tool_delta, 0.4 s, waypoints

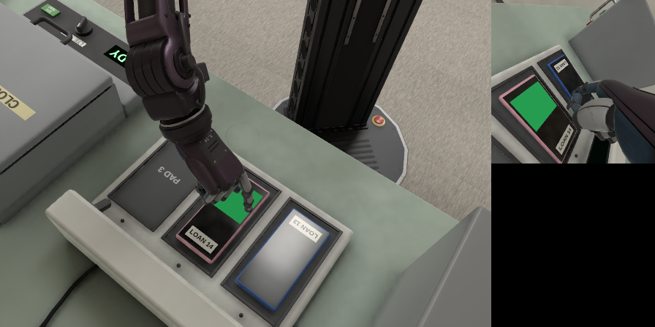R -26 545 283, -17 98 -14, 84 7 -54, 0, tips 28 66 79, 24 93 102, 5 34 54, -9 31 49, -18 31 46. Camera 644, 3 85 52, 100 -4 0

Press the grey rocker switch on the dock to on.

R471460487524476462500t500500501i500500500m500499500r500500500l500500500
